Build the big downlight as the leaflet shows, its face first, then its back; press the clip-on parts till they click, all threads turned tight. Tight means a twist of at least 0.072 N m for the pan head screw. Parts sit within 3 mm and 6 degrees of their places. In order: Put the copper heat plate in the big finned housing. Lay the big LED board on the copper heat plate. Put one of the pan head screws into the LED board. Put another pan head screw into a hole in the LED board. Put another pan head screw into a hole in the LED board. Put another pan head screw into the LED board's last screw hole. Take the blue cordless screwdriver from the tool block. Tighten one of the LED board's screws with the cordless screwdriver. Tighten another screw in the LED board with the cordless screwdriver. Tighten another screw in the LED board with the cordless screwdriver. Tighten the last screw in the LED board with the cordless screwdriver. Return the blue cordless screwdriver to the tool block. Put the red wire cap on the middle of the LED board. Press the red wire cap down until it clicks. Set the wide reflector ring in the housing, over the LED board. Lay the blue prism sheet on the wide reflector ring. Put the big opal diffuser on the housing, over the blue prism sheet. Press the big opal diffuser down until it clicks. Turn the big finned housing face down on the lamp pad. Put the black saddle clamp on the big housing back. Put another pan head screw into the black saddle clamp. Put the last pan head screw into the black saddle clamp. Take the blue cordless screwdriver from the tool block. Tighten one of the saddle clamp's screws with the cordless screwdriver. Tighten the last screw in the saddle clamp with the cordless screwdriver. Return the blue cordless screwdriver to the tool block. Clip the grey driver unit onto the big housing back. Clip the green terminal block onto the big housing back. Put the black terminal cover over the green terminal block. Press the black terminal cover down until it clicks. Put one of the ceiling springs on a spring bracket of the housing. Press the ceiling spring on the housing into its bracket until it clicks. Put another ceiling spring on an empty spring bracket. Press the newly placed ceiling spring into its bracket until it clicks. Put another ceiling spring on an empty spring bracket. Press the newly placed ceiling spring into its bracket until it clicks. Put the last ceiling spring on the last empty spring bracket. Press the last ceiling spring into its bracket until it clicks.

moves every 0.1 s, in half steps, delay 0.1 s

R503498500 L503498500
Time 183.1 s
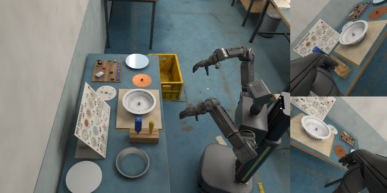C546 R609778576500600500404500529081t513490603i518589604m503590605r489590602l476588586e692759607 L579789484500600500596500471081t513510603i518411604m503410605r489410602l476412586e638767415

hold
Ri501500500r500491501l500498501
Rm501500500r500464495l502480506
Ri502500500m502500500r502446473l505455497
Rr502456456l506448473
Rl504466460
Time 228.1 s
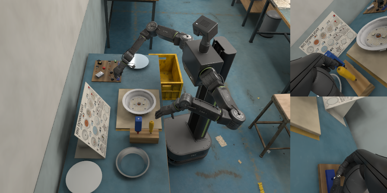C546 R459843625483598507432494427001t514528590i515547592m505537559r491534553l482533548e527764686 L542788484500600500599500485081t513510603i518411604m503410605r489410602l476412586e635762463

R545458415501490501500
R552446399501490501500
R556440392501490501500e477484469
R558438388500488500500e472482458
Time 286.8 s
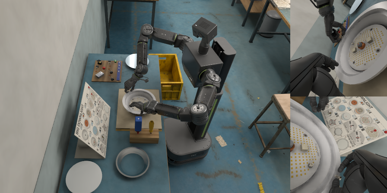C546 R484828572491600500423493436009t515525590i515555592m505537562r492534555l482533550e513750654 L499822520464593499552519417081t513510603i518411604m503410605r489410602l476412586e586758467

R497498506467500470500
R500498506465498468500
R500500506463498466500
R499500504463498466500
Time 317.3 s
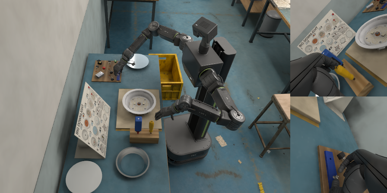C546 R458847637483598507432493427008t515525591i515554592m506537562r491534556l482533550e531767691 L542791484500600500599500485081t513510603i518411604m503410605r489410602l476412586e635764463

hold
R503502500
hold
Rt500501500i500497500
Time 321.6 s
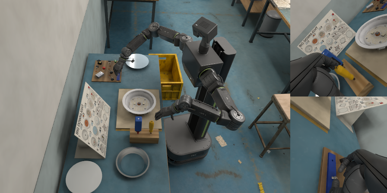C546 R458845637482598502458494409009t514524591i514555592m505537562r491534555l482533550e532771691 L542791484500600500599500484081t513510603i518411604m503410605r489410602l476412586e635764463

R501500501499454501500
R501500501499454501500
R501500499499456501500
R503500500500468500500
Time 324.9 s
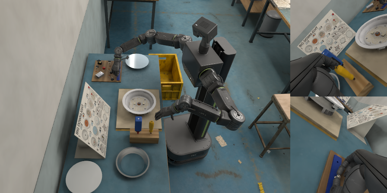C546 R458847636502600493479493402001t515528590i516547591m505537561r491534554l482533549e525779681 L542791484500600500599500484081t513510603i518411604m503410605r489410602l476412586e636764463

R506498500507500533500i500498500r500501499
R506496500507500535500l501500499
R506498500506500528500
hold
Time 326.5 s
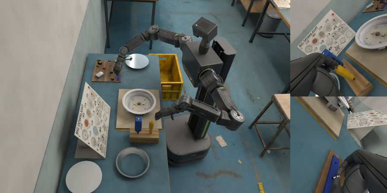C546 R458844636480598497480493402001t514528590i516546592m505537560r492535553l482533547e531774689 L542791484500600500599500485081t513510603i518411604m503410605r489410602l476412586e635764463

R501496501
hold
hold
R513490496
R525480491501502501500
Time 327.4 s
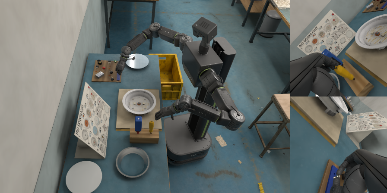C546 R465838629479598499477494403001t514528590i516546592m505537560r492535553l482533547e534769693 L542791485500600500599500485081t513510603i518411604m503410605r489410602l476412586e635764463

R556454421500508500500e494462497
R558456416500508500500e486464489
R556460415500508500500e483466480
R556464415500508500500
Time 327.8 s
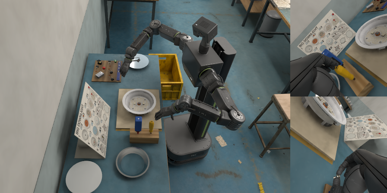C546 R474831616478598501473495404001t514528590i516546592m505537560r492535553l482533547e532763692 L542791484500600500599500485081t513510603i518411604m503410605r489410602l476412586e635764463

R555464414500508500500
R555466411501508501500
R555470411501508501500
R554472409500508500500
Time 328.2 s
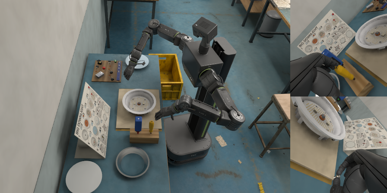C546 R483826601478597503469496405001t514528590i516546592m505537560r492535553l482533547e528761687 L542791484500600500599500485081t513510603i518411604m503410605r489410602l476412586e635764463

R554476409500508500500
R554478409500508500500e457496432
R552482408500508500500
R552484408501508501500
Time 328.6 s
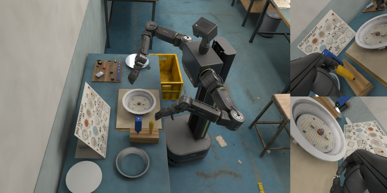C546 R492822585478597504464496407001t514528590i516546592m505537560r492535553l482533547e521761677 L542791484500600500599500485081t513510603i518411604m503410605r489410602l476412586e635764463

R551490407
R551496407500506503500
R551502407500508503500
R551508407500508500500e470512391
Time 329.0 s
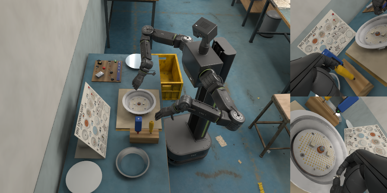C546 R500821569477597506460497408001t514528590i516546592m505537560r492535553l482533547e514762662 L542791484500600500599500485081t513510603i518411604m503410605r489410602l476412586e635764463

R548516407500508500500
R547524408500508500500
R544534411500508503500
R539542415500508503500
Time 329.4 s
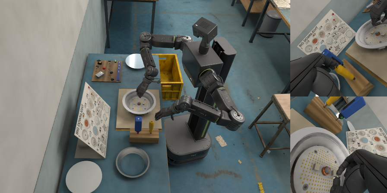C546 R508825553478597508456498410001t514528590i516546592m505537560r492535553l482533547e511766643 L542791484500600500599500485081t513510603i518411604m503410605r489410602l476412586e635764463

R532548425501506501500e505536404
R527550436500506500500e510534417
R520544455
R513534470499504501500
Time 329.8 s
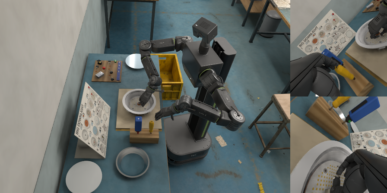C546 R512833541478597510452498412001t514528590i516546592m505537560r492535553l482533547e512772628 L542791484500600500599500485081t513510603i518411604m503410605r489410602l476412586e635764463

R508522486
hold
R501502501
hold
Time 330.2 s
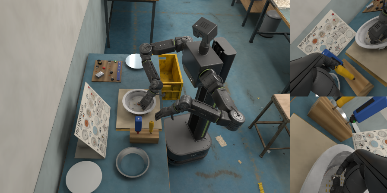C546 R513836539478597510451498413001t514528590i516546592m505537560r492535553l482533547e513774626 L542791484500600500599500484081t513510603i518411604m503410605r489410602l476412586e635764463

hold
hold
hold
R499498504
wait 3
R503500503
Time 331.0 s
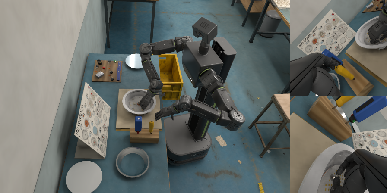C546 R513836539477597510451498413001t514528590i516546592m505537560r492535553l482533547e513774626 L542791484500600500599500485081t513510603i518411604m503410605r489410602l476412586e635764463

R504502501
hold
R501502501
hold
R500502503
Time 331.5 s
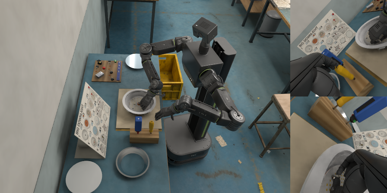C546 R513836539477597510451498413001t514528590i516546592m505537560r492535553l482533547e513774626 L542791484500600500599500485081t513510603i518411604m503410605r489410602l476412586e635764463

R501502501
R501502501
R501502501
R503504503
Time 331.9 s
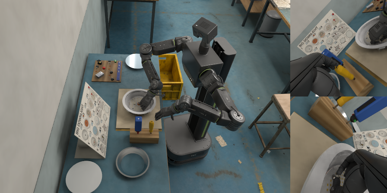C546 R513837539477597510451498413001t514528590i516546592m505537560r492535553l482533547e513775626 L542791484500600500599500484081t513510603i518411604m503410605r489410602l476412586e635764463

hold
hold
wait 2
R500500503
hold
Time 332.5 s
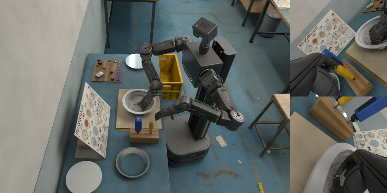C546 R513837539477597510451498413001t514528590i516546592m505537560r492535553l482533547e513775626 L542791484500600500599500484081t513510603i518411604m503410605r489410602l476412586e635764463

hold
R501502501
Rt501501500
R501502501t500501500i500499500
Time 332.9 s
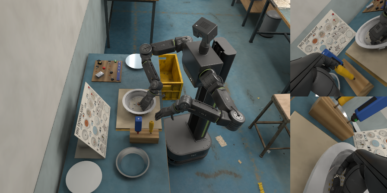C546 R513838539477597510451498413001t515528590i516546591m505537560r492535553l482533547e513775626 L542791484500600500599500485081t513510603i518411604m503410605r489410602l476412586e635764463

Rt500499500i500501500
Ri500502500
Rt500498500i500503500
Rt500497500i499503500
Rt500496500i499504500
Rt500496500
hold
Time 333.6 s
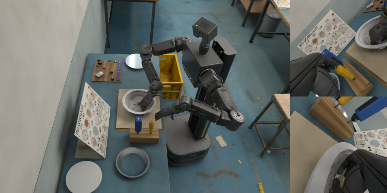C546 R513838539477597510451498413007t514524590i515550591m505537560r492535553l482533547e513775626 L542791484500600500599500484081t513510603i518411604m503410605r489410602l476412586e635764463

Ri500502501
Rt500501501i499503501m500500503r500499503l500500503
R500496503t500501500i500501500l500500502
R500494503m500500501r500500501l500500501
R500488503i500499499m500500498r500500498l500500499
R501484501
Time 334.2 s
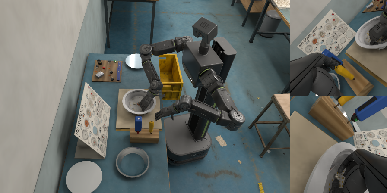C546 R513838539477597510451498413008t514524590i515552591m505537562r492534555l482533549e513775626 L542791484500600500599500485081t513510603i518411604m503410605r489410602l476412586e635764463

R501478501t500502501i500501501m500500501r500500501l500500501
R501478501t500501500i500499500r500500501l500500501
R500482503t500501500m500500501l501500500
Rt500501500i500501500m500500501r500500501l500500501
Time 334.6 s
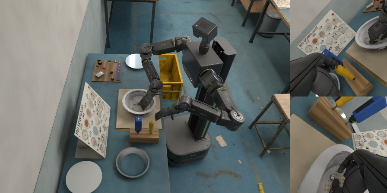C546 R513834539477597510452497413007t514525591i515552591m505537562r492534555l482533550e512773626 L542791484500600500599500484081t513510603i518411604m503410605r489410602l476412586e635764463

hold
Ri500501501l500500501
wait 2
R499480507t500499500i500501500
R494462517500502500500
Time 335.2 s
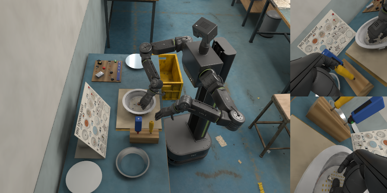C546 R513834539477597510451498413006t514526591i515553592m505537562r492534556l482533550e512773626 L542791484500600500599500484081t513510603i518411604m503410605r489410602l476412586e635764463

R480448542500504500500e490460544
R468446569499506499500
R454456595499506499500
R445470609499506499500
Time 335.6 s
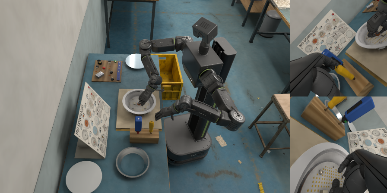C546 R509826547478597510449497414008t514525591i515554592m505537562r492534556l482533550e511767637 L542791484500600500599500484081t513510603i518411604m503410605r489410602l476412586e635764463

R441484616499506499500
R439496620499508499500e516486620
R439504620499508499500
R441508619499508499500
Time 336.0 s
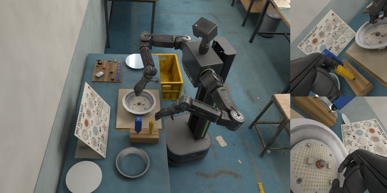C546 R499823566479597509446496416008t514525591i515554592m505537562r492534556l482533550e513765658 L542791484500600500599500484081t513510603i518411604m503410605r489410602l476412586e635765463

R441512619499508499500
R441514619499508499500
R439518620499508499500e547498595
R441522619499508499500e547494583
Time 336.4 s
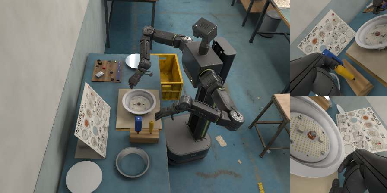C546 R489825585480598509443496418008t514525591i515554592m505537562r492534556l482533550e520765676 L542791484500600500599500484081t513510603i518411604m503410605r489410602l476412586e635765463

R441524619497508500500
R441526619497508500500
R441526616497506500500
R441528616499506499500
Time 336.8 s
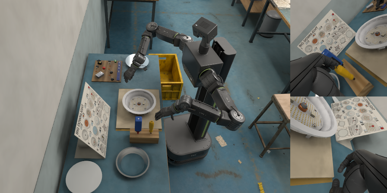C546 R479830605481598508439495421008t514525591i515554592m505537562r492534556l482533550e529765688 L542791484500600500599500484081t513510603i518411604m503410605r489410602l476412586e635764463

R441530616499508499500
R441532616497508500500
R442534615499508501500e526502525
R444536613499508501500e517498517
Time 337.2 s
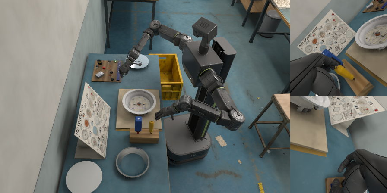C546 R469835625482598508436494423008t514525591i515554592m505537562r492534556l482533550e535766694 L542791484500600500599500484081t513510603i518411604m503410605r489410602l476412586e635764463

R448536606499508501500
R454534595
R465530572499506501500
R475524551500504500500
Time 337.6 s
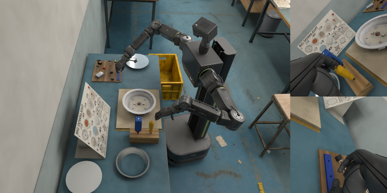C546 R460841642483598507433494426008t514525591i515554592m505537562r492534556l482533550e536766696 L542791484500600500599500485081t513510603i518411604m503410605r489410602l476412586e635764463

R486516528
hold
hold
hold
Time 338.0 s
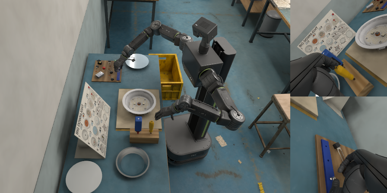C546 R457844647483598507432494427008t514525591i515554592m505537562r492534556l482533550e536767695 L542791484500600500599500485081t513510603i518411604m503410605r489410602l476412586e635764463

hold
hold
hold
R503498497
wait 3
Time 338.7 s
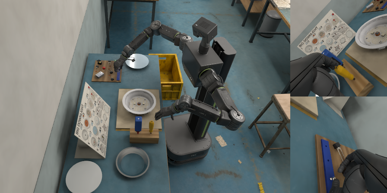C546 R457844646483598507432494427008t514525591i515554592m505537562r492534556l482533550e535767695 L542791484500600500599500485081t513510603i518411604m503410605r489410602l476412586e635764463

R503506503
R503512506
R503516506
R501514504
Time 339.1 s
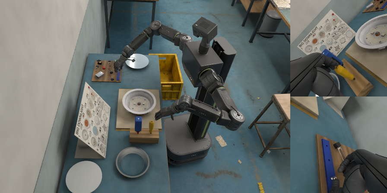C546 R457845647483598507432494427008t514525591i515554592m505537562r492534556l482533550e535768695 L542791484500600500599500484081t513510603i518411604m503410605r489410602l476412586e635764463

R503510503
hold
hold
hold
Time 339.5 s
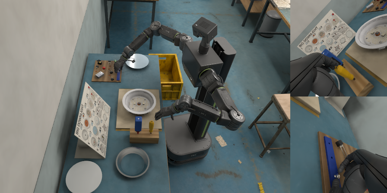C546 R457847647483598507432494427008t514525591i515554592m505537562r492534556l482533550e535768695 L542791484500600500599500484081t513510603i518411604m503410605r489410602l476412586e635764463

Rt500505500i500495500
hold
Ri500495500
Ri501495500
Rt500502500i501495500
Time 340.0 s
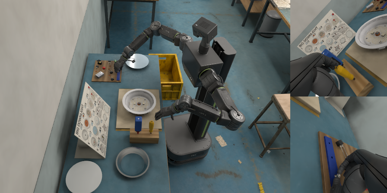C546 R457847647483598507432494427001t514529591i515549592m505537562r492534556l482533550e535768695 L542791484500600500599500485081t513510603i518411604m503410605r489410602l476412586e635764463

Rt500498499i500499499l500500499
R501500499m500500499r500500499
R503500497
R501498496t500501500i500498500
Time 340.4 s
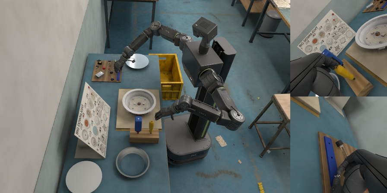C546 R457847647483598507432494427002t514527590i515548592m505537562r492534555l482533550e535768695 L542791484500600500599500485081t513510603i518411604m503410605r489410602l476412586e635764463

R503498494m500500499r500500499
hold
R503498497
hold
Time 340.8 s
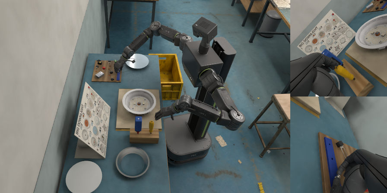C546 R458847646483598507432494427001t514528591i515547592m505537561r492534554l482533549e535768695 L542791484500600500599500484081t513510603i518411604m503410605r489410602l476412586e635764463

Rt500500499i500501500
Rt500499500
Rt500498500i500502500
Rt500497500i500503500
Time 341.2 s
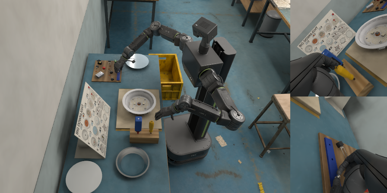C546 R458847646483598507432494427002t514527590i515548592m505537561r492534554l482533549e535768695 L542791485500600500599500485081t513510603i518411604m503410605r489410602l476412586e635764463

Rt500496500i499505500m500500501r500500501
Rt500497500i499506499
Rt500499500l500500501
Rm500500501
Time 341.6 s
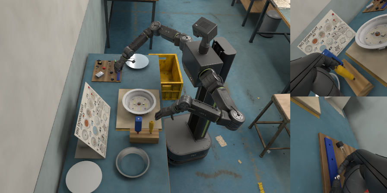C546 R458847646483598507432494427009t514524590i515553592m505537561r492534555l482533549e535768695 L542791484500600500599500485081t513510603i518411604m503410605r489410602l476412586e635764463

Rt500501500
hold
Rl501500500
R503496500
R503494500
R503488500
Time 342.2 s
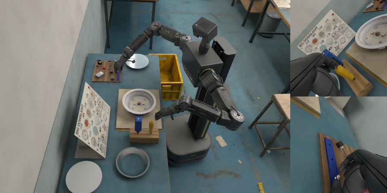C546 R458847646483598507432494427009t514524590i515555591m505537562r492534555l482533550e535768695 L542791484500600500599500485081t513510603i518411604m503410605r489410602l476412586e635764463

R501480501
R501480501
hold
hold
